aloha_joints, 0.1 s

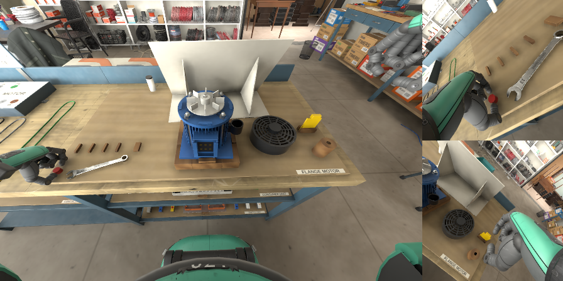R joints 120 96 -72 128 97 -87 25, 380 -330 276, 1 0 -100, 99 17 1, 12, tips 17 28 106, 17 66 108, 6 43 74, -10 40 66, -21 39 60. L joints 127 126 -123 127 68 -56 5, 358 457 7, 0 0 -100, -100 0 0, 14, tips 17 -27 106, 17 -67 107, 6 -44 74, -10 -40 66, -21 -39 60. Torso joints 226. Base. Head -2 43. Camera 144 -3 410, 63 -2 -78, -3 -100 0
[2.211, 2.208, -2.139, 2.212, 1.194, -0.971, 0.093, 0.14, 0.017, -0.027, 0.106, 0.017, -0.067, 0.107, 0.006, -0.044, 0.074, -0.010, -0.040, 0.066, -0.021, -0.039, 0.060, 2.088, 1.669, -1.264, 2.234, 1.700, -1.524, 0.430, 0.12, 0.017, 0.028, 0.106, 0.017, 0.066, 0.108, 0.006, 0.043, 0.074, -0.010, 0.040, 0.066, -0.021, 0.039, 0.060, 0.226, 0.000, 0.000, 0.000, -0.034, 0.749]

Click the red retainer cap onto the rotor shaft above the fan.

[2.210, 2.208, -2.143, 2.212, 1.193, -0.970, 0.094, 0.14, 0.017, -0.027, 0.106, 0.017, -0.067, 0.107, 0.006, -0.044, 0.074, -0.010, -0.040, 0.067, -0.021, -0.039, 0.060, 2.088, 1.667, -1.264, 2.234, 1.700, -1.524, 0.431, 0.13, 0.017, 0.028, 0.106, 0.018, 0.066, 0.108, 0.006, 0.043, 0.074, -0.010, 0.040, 0.065, -0.021, 0.039, 0.060, 0.226, 0.000, 0.000, 0.000, -0.033, 0.749]
